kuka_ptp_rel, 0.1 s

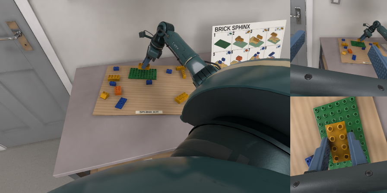R joints 40 49 -8 63 -115 89 -52, 550 -491 77, 35 29 -89, 63 -77 0, 30. L joints 31 40 43 142 -75 88 7, 310 242 435, 65 -76 -7, -76 -65 -5, 110. Torso joints 366. Base. Head -44 47. Camera 87 -55 494, 50 -47 -73, -69 -72 0

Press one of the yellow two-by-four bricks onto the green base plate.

R: PTP_REL {A1 0.08, A2 -0.39, A3 -0.35, A4 -0.76, A5 -0.24, A6 -0.64, A7 -0.57}
R: GRIP(20.6)
L: PTP_REL {A1 -0.08, A2 -0.08, A3 0.01, A4 -0.08, A5 -0.04, A6 0.03, A7 -0.14}
